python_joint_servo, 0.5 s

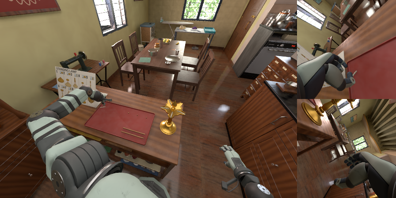R joints 113 55 12 128 -34 38 -107, 466 -217 950, 43 -1 -90, 78 50 36, 52, tips 13 7 104, 18 71 105, 4 71 105, -11 72 102. L joints 145 99 29 84 51 28 -70, 385 646 931, -9 6 -99, -72 -69 2, 9, tips 15 -24 91, 15 -55 91, 6 -36 62, -8 -34 56. Torso joints 815. Base. Head 33 46. Camera 121 45 1549, 58 37 -72, 54 -84 0
right.servo_j([1.976, 0.958, 0.214, 2.235, -0.592, 0.659, -1.875])
right.gripper.move(0.052)
right.move_thumb(0.013, 0.007, 0.104)
right.move_index(0.018, 0.071, 0.105)
right.move_middle(0.004, 0.071, 0.105)
right.move_ring(-0.011, 0.072, 0.102)
left.servo_j([2.530, 1.735, 0.503, 1.462, 0.898, 0.497, -1.223])
left.gripper.move(0.009)
left.move_thumb(0.015, -0.024, 0.091)
left.move_index(0.015, -0.055, 0.091)
left.move_middle(0.006, -0.036, 0.062)
left.move_ring(-0.008, -0.034, 0.056)
torso.move(0.815)
base.move(0.000, 0.000, 0.000)
head.move(0.570, 0.803)

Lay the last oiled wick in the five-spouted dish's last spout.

right.move_ring(-0.011, 0.071, 0.102)
left.servo_j([2.520, 1.672, 0.360, 1.288, 0.731, 0.346, -1.276])
left.move_index(0.014, -0.055, 0.091)
